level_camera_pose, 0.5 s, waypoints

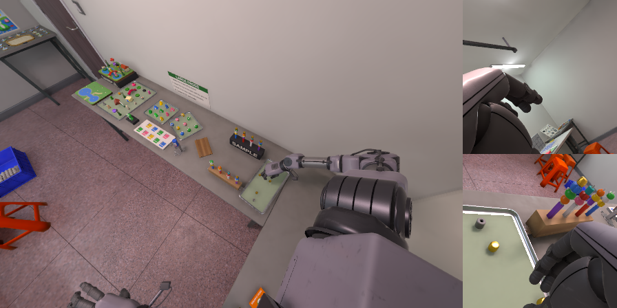R 231 895 349, 0 100 1, -100 0 -3, 22, tips 15 28 125, 22 65 125, 5 65 125, -11 40 66, -27 37 59. L -378 599 -125, -77 61 20, 58 79 -19, 96, tips 15 12 123, 26 -105 124, 5 -106 125, -16 -106 122, -40 -102 103. Base. Camera 983, 0 87 50, 100 0 0
R558724337500600501400500497022t500500500i500500500m500500500r500500500l500500500 L406650219423561520558579481096t500500500i500500500m500500500r500500500l500500500 B500500500

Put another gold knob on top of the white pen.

R564728337500600500402500480022 L405650219424562519559579481096
